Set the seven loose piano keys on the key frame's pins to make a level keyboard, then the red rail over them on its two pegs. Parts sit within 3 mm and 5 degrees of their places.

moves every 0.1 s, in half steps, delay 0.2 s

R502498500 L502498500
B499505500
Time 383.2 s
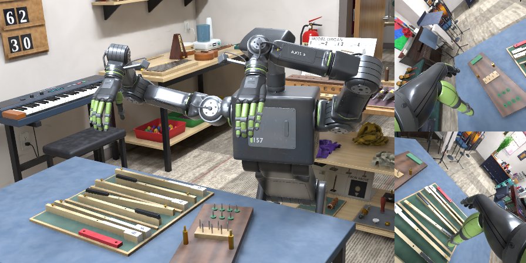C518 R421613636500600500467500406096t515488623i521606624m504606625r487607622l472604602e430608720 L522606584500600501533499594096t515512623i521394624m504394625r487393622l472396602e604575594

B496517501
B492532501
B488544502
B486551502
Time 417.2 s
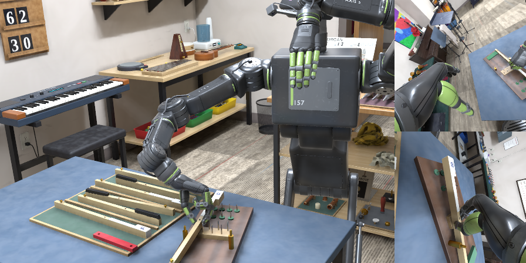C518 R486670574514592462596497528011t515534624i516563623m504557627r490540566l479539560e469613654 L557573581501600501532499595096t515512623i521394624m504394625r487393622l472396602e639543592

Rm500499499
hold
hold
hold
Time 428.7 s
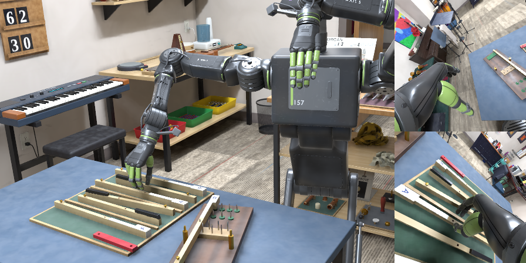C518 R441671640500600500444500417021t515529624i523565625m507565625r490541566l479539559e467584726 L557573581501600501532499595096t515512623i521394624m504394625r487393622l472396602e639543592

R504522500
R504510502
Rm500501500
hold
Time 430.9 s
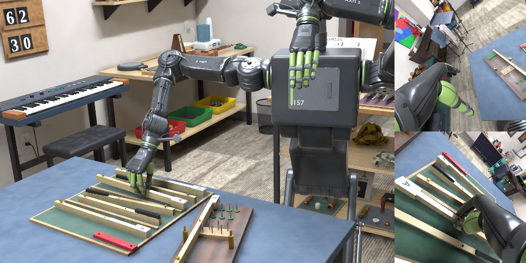C518 R441674640500600500444500417007t515533625i521556626m504556624r490541566l479539560e466585724 L557573581501600501532499595096t515512623i521394624m504394625r487393622l472396602e639543592

R504444500e511494517
R502466500
R502486500
hold
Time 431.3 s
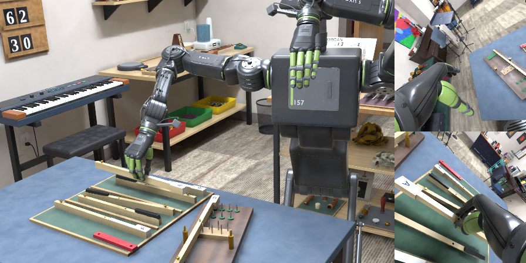C518 R441661640500600500444500417007t515533625i521556626m504556624r490541566l479539560e468582729 L557573581501600501532499595096t515512623i521394624m504394625r487393622l472396602e639543592

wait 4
R502496500
hold
hold
hold
R511494491500492500500
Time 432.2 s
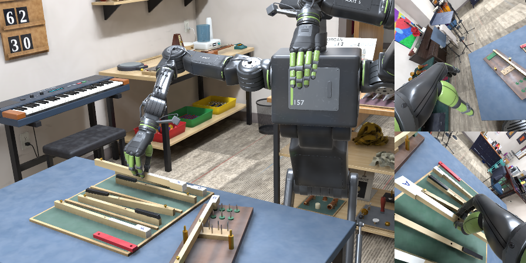C518 R441660640500600500444500417007t515533625i521556626m504556624r490541566l479539560e469582729 L557573581501600501532499595096t515512623i521394624m504394625r487393622l472396602e639543592

R520492477500482500500
R528490468500472500500
R533488462500466500500
R540486453500460500500
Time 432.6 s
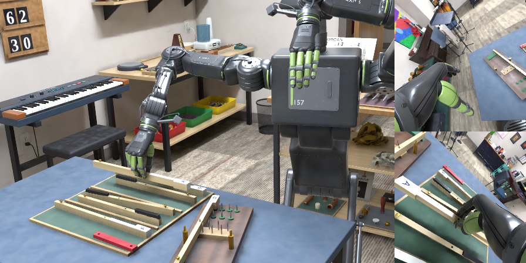C518 R443659637500600500452500412007t515533625i521556626m504556624r490541566l479539560e468583728 L557573581501600501532499595096t515512623i521394624m504394625r487393622l472396602e639543592

R546486447500454500500
R551490440500448500500
R555492434498444500500
R555494432498442500500
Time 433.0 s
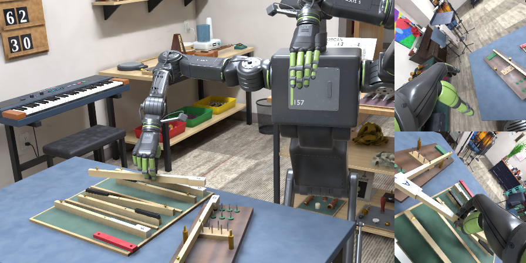C518 R452657626500600500482500402007t515533625i521556626m504556624r490541566l479539560e465585723 L557573581501600501532499595096t515512623i521394624m504394625r487393622l472396602e639542592

R555496434500442500500
R557496432500442500500
R557496432500442500500
R555496434498442502500
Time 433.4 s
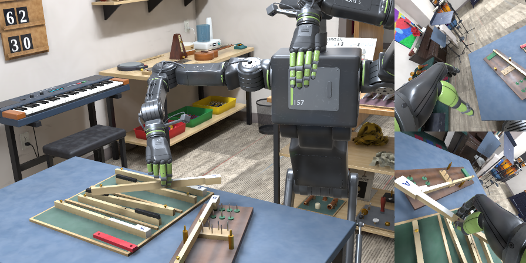C518 R463656611500600500525500403007t515533625i521556626m504556624r490541566l479539560e460593710 L557573581501600501532499595096t515512623i521394624m504394625r487393622l472396602e639542592

R555496434498442500500e497530406
R557496434500442500500e504528398
R555496434500444502500e510522390
R553498438500446502500
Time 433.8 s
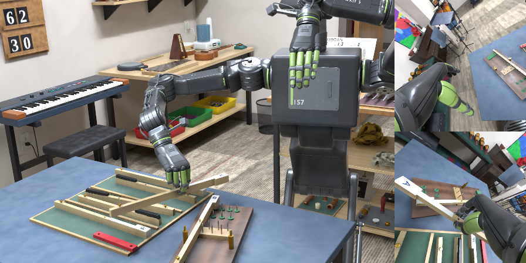C518 R475656596501600500563499423007t515533625i521556626m504556624r490541566l479539560e458600690 L557573581501600501532499595096t515512623i521394624m504394625r487393622l472396602e639542592

R551494442498450500500
R544496449500456500500
R537496457500462502500
R531498464500468502500
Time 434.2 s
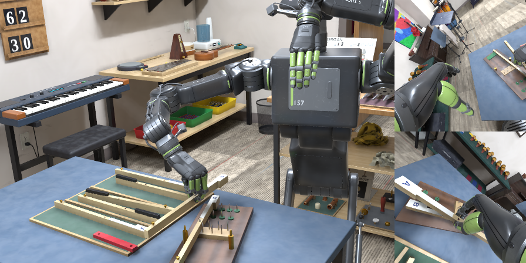C518 R486656582501600500588499453007t515533625i521556626m504556624r490541566l479539560e461605668 L557573581501600501532499595096t515512623i521394624m504394625r487393622l472396602e639542592

R526500472500476500500
R524508474500486500500
R522518476
R515526487
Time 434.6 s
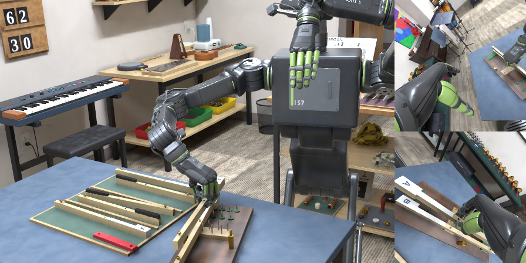C518 R492657575500600500596500473007t515533625i521556626m504556624r490541566l479539560e468607653 L557573581501600501532499595096t515512623i521394624m504394625r487393622l472396602e639542592

R506526496
R502514500
R502502502498500500500
hold
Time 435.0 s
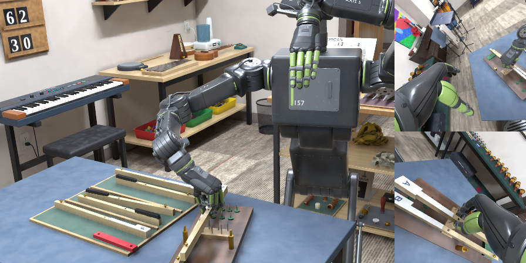C518 R494662572500600500597500474007t515533625i521556626m504556624r490541566l479539560e471609649 L557573581501600501532499595096t515512623i521394624m504394625r487393622l472396602e639542592

hold
hold
R502498500
R502500500502498500500
R502502500
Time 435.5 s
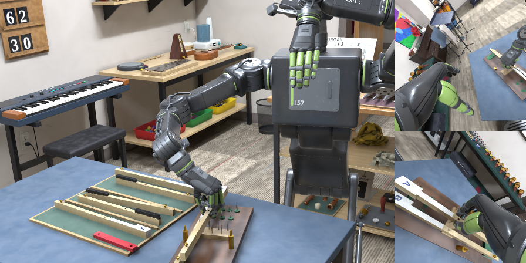C518 R494663572500600500597500475007t515533625i521556626m504556624r490541566l479539560e471610649 L557573581501600501532499595096t515512623i521394624m504394625r487393622l472396602e639542592

R504502500
R504504500
R502504500502500500500
R502506500502500498500
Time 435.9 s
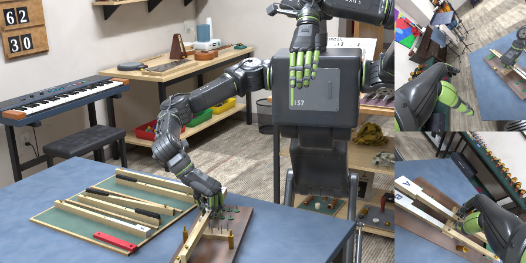C518 R494664572500600501597500475007t515533625i521556626m504556624r490541566l479539560e471610648 L557573581501600501532499595096t515512623i521394624m504394625r487393622l472396602e639542592

R502504500
R502502502
hold
hold
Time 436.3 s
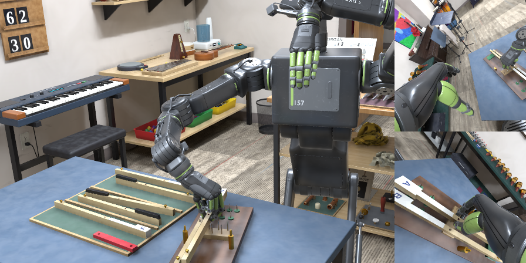C518 R494665571501600502597499476007t515533625i521556626m504556624r490541566l479539560e472611647 L557573581501600501532499595096t515512623i521394624m504394625r487393622l472396602e639542592

hold
hold
R502496502500500502500
hold
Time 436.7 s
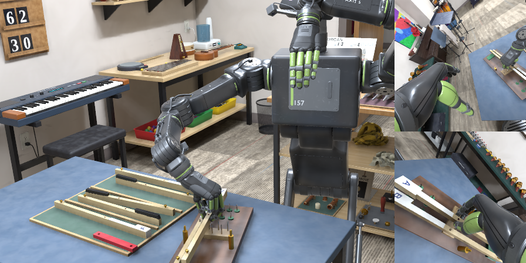C518 R494665572501600502597499476007t515533625i521556626m504556624r490541566l479539560e472611647 L557573581501600501532499595096t515512623i521394624m504394625r487393622l472396602e639542592

R504498504496500502500
R504502504492500503500
R504504504
R504504502496498502500
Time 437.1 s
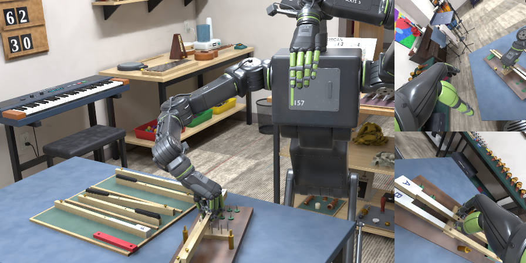C518 R494666572500600500597500476007t515533625i521556626m504556624r490541566l479539560e472611648 L557573581501600501532499595096t515512623i521394624m504394625r487393622l472396602e639542592

R502504502
R502504502
R502504502498500500500
R502504502
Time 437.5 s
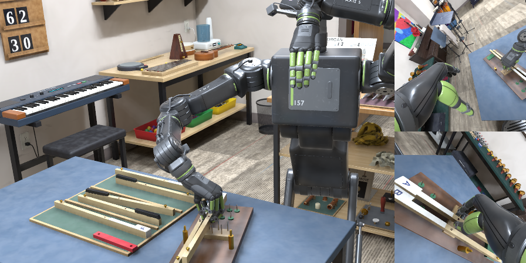C518 R494667572499600497597500476007t515533625i521556626m504556624r490541566l479539560e471612649 L557573581501600501532499595096t515512623i521394624m504394625r487393622l472396602e639542592

R502502502
hold
hold
hold
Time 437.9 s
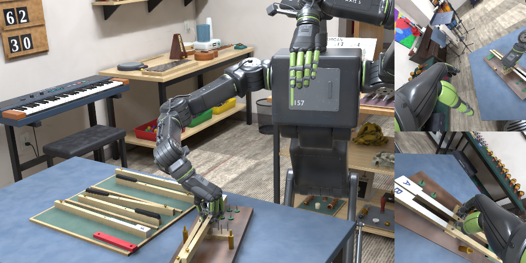C518 R494668572499600496597500476007t515533625i521556626m504556624r490541566l479539560e471612650 L557573581501600501532499595096t515512623i521394624m504394625r487393622l472396602e639542592

hold
Rt499502500i500500499m500501501
Rt500499500i500499500m500499500
Rt500498500i500502500m500502500
Rt500496499i499504500m500503499
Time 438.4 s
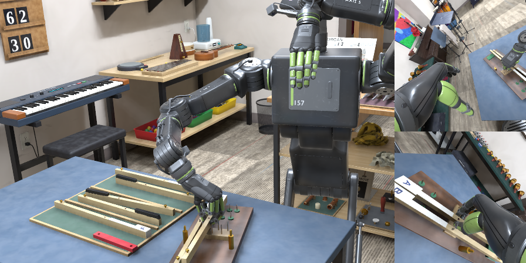C518 R494668572499600496597500476008t515533625i521556626m504556625r490541566l479539560e471612650 L557573581501600501532499595096t515512623i521394624m504394625r487393622l472396602e639542592

Rm500504500
Rt500498500i499505500m500503500
Ri501504500
hold
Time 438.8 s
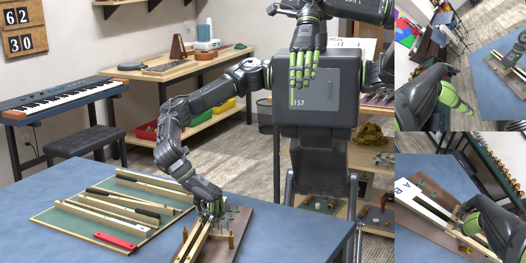C518 R494668572499600496597500476015t515530624i520560626m504559625r490541566l479539560e471612650 L557573581501600501532499595096t515512623i521394624m504394625r487393622l472396602e639542592

hold
hold
R502474502t500496500i501503500m501505501e496484500
R502450504500502502500t500495500i502503500
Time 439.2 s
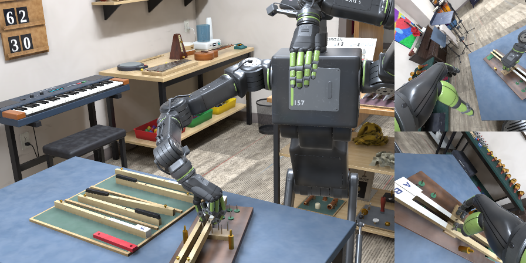C518 R494668572499600496597500476018t515530625i521564626m504561625r490541566l479539560e471612650 L557573581501600501532499595096t515512623i521394624m504394625r487393622l472396602e639542592

R499446510500510500500t500497499m501505500
R496458520500520500500t500500499m501502500
R487472537500528500500t500501500m501501500
R480482555500534500500
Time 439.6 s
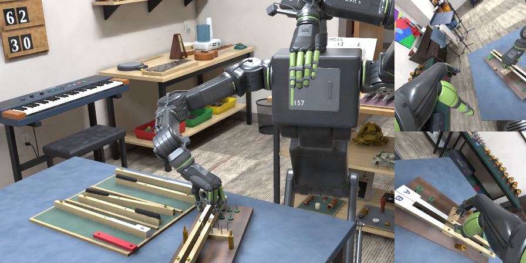C518 R493660573499600497596500471026t515526624i523567626m505566625r490541566l479539560e469608652 L557573581501600501532499595096t515512623i521394624m504394625r487393622l472396602e639542592

R470492572500542500500
R468496584500548498500
R463498593502554498500
R461498597502556498500
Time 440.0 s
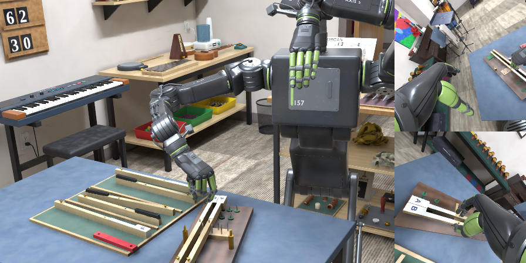C518 R488657586497600497584500445025t515526624i523567626m506566625r490541566l479539560e461606669 L557573581501600501532499595096t515512623i521394624m504394625r487393622l472396602e639542592

R460498599500558500500
R460498601500560500500
R460502601502560498500
R460506601502560498500
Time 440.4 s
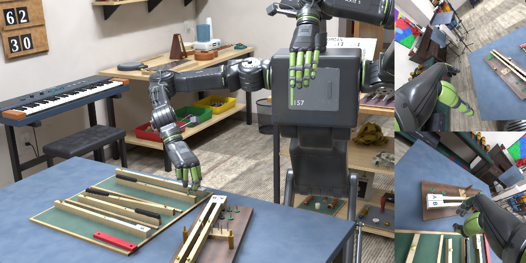C518 R479657607497600498554500416025t515527624i523567626m506566625r490541566l479539560e458599697 L557573581501600501532499595096t515512623i521394624m504394625r487393622l472396602e639542592

R458512599500560498500
R458514599500558498500e544448588
R460516599500558498500e546454576
R461514597500558500500e549462570
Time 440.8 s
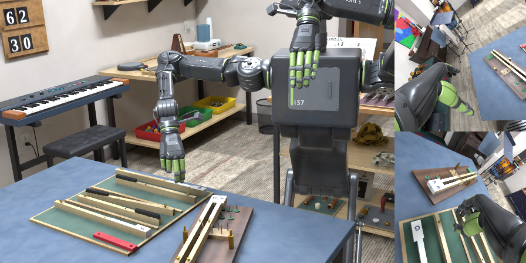C518 R468660632498600500506500400025t515527624i523567626m506566625r490541566l479539560e467583726 L557573581501600501532499595096t515512623i521394624m504394625r487393622l472396602e639543592

R463514591500554500500e547474562
R468512582500550498500
R473512570500544498500
R475510560500536500500
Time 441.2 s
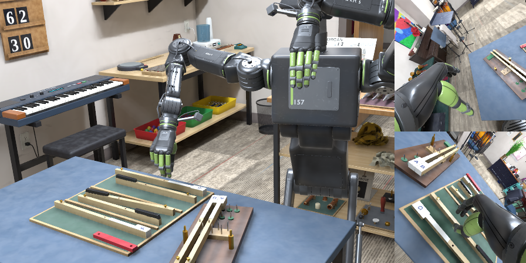C518 R461662650499600500470500405025t515527624i523567626m506566625r490541566l479539560e475577737 L557573581501600501532499595096t515512623i521394624m504394625r487393622l472396602e639542592

R480506549500528500500
R485504535500522500500
R493502517502512500500
R500500506502504500500
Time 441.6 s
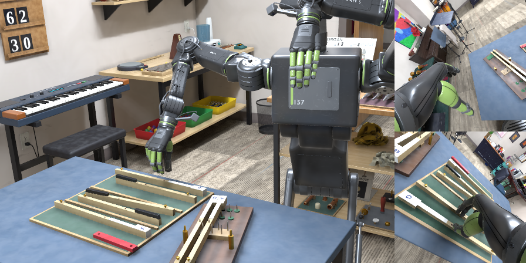C518 R456665662500600500447500415025t515527624i523567626m506566625r490541566l479539560e483577746 L557573581501600501532499595096t515512623i521394624m504394625r487393622l472396602e639542592

R502498500
hold
hold
hold
R502516500
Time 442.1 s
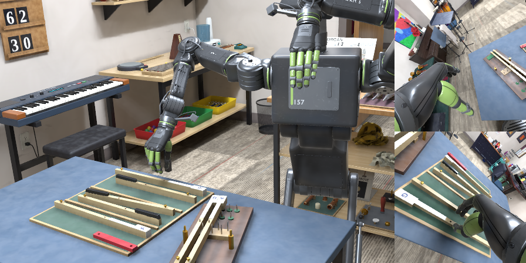C518 R455665663500600500444500417025t515527624i523567626m506566625r490541566l479539560e484578747 L557573581501600501532499595096t515512623i521394624m504394625r487393622l472396602e639542592

R504536500
R502544500
R502540500
R502532498
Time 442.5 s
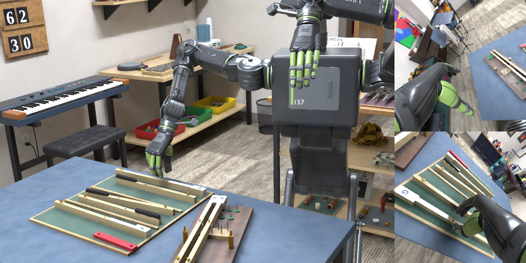C518 R455670663500600500444501417025t515527624i523567626m506566625r490541566l479539560e483580747 L557573581501600501532499595096t515512623i521394624m504394625r487393622l472396602e639542592

R502522500
R502510500
hold
R502498500
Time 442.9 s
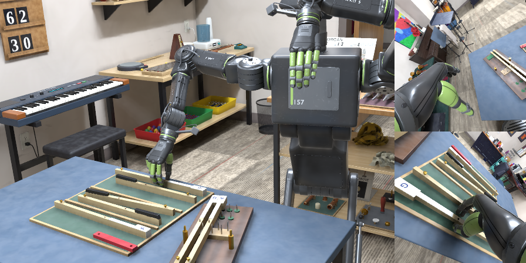C518 R455677663500600500444501417025t515527624i523567626m506566625r490541566l479539560e481585745 L557573581501600501532499595096t515512623i521394624m504394625r487393622l472396602e639542592

hold
Rt501507500i498494500m498493500
Rt501510500
Ri498494500m498492500
Rt500505500i499493500
Rt500504499i500494499m500496499
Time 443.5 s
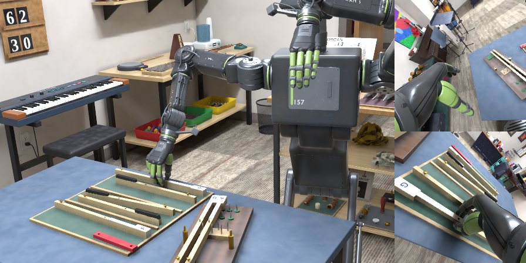C518 R455677663500600500444500417013t516533625i522562626m504560626r490541566l479539560e480586745 L557573581501600501532499595096t515512623i521394624m504394625r487393622l472396602e639542592

Rt499506499m500494498
Rt499508498i500493498m500493498
Rt500511497i499491497m500492497
Rt500513496i499490497
Rt500515495i499489496m501493496
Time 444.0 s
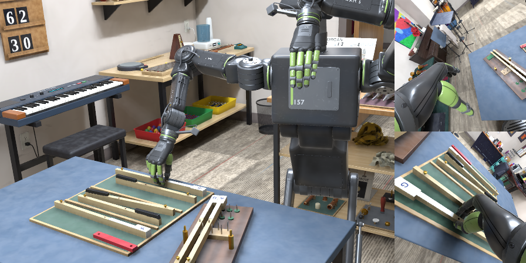C518 R455677663500600500444500417008t515534625i521557626m503557626r490541566l479539560e480586745 L557573581501600501532499595096t515512623i521394624m504394625r487393622l472396602e639542592

Rt500516495i499488496
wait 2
R502480500e508496507
R502460500e513482511
R504444500e515468509
R504436500e516456507
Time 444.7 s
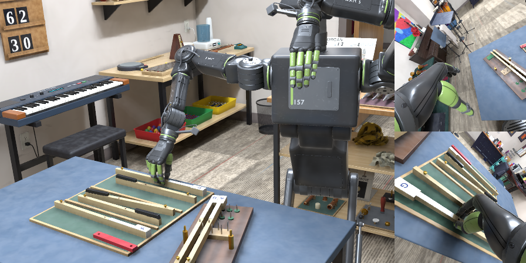C518 R455676663500600501444501417007t515534625i521556626m504556625r490541566l479539560e481585746 L557573581501600501532499595096t515512623i521394624m504394625r487393622l472396602e639542592

R504436500e516452505
R502446500
R502468498
R502488498
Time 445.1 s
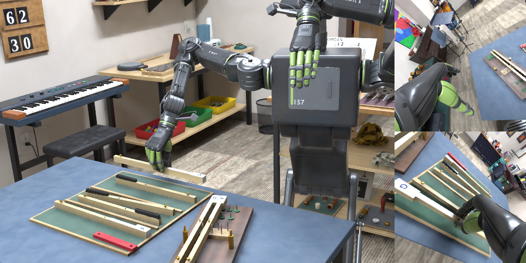C518 R455662664500600500444500417007t515534625i521556626m504556625r490541566l479539560e485575748 L557573581501600501532499595096t515512623i521394624m504394625r487393622l472396602e639542592

hold
hold
hold
hold
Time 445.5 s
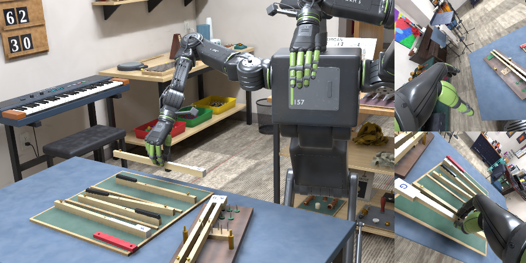C518 R455660663500600500444500417007t515534625i521556626m504556625r490541566l479539560e486574748 L557573581501600501532499595096t515512623i521394624m504394625r487393622l472396602e639542592

R514492477500496500500
R526488450500492500500
R533486430500488502500
R538484419500484502500
R545486409500476500500
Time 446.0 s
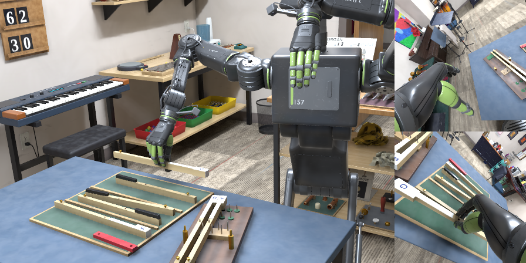C518 R458658658500600500447500415007t515534625i521556626m504556625r490541566l479539560e483576746 L557573581501600501532499595096t515512623i521394624m504394625r487393622l472396602e639542592

R549490403500470500500
R550494401502464500500
R550496401502458500500
R549496403500452500500
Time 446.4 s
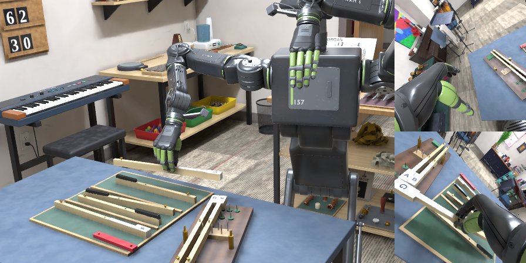C518 R467656639500600500462500408007t515534625i521556626m504556625r490541566l479539560e471582733 L557573581501600501532499595096t515512623i521394624m504394625r487393622l472396602e639542592

R549496405500448500500
R547496409500444500500
R545496415500442500500
R542496421498444500500
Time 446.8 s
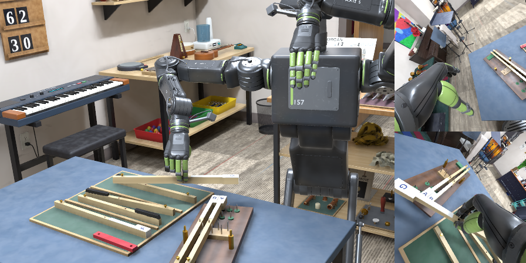C518 R477656618500600502496502400007t515534625i521556626m504556625r490541566l479539560e461591714 L557573581501600501532499595096t515512623i521394624m504394625r487393622l472396602e639542592

R540496427498444500500e491522411
R537496433498442500500e497518411
R533494434498442502500e505524406
R533496438500442502500e511524407
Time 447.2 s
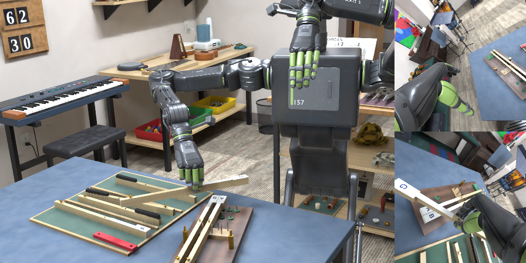C518 R486656600500600502538502407007t515534625i521556626m504556625r490541566l479539560e458598693 L557573581501600501532499595096t515512623i521394624m504394625r487393622l472396602e639543592

R533498440500444500500
R530498446498446500500
R526496452498450502500
R521496459500456502500
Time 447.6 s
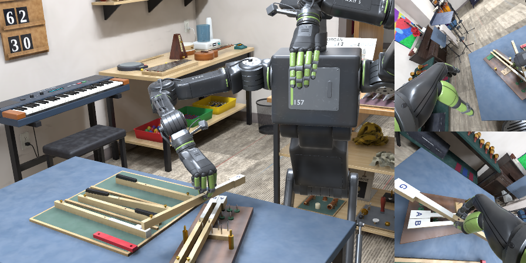C518 R493656586499600501573502432007t515534625i521556626m504556625r490541566l479539560e460603673 L557573581501600501532499595096t515512623i521394624m504394625r487393622l472396602e639542592

R521496465500462500500
R518496473498470500500
R514500479500478502500
R514508477500486502500
